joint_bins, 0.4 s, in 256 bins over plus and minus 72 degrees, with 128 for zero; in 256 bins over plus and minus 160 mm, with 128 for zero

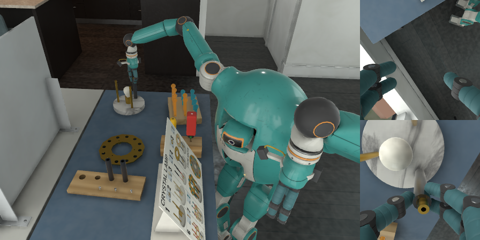R joints 86 132 -108 79 119 -68 61, 147 -748 149, -2 -2 -100, -25 -97 3, 12, tips 0 -15 145, 12 14 146, -12 14 146. L joints 127 92 -76 97 -63 115 -125, 399 356 413, 1 0 -100, -96 -28 -1, 60, tips 0 39 145, 12 -38 146, -12 -38 146. Torso joints 456. Base. Camera 829 515 933, -50 -62 -60, -79 62 2

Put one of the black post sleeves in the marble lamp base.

128 129 130 128 128 126 128 31 128 123 129 128 133 129 128 133 129 128 128 128 128 128 128 128 122 128 128 128 128 128 128 128 128 128 128 128 128 128
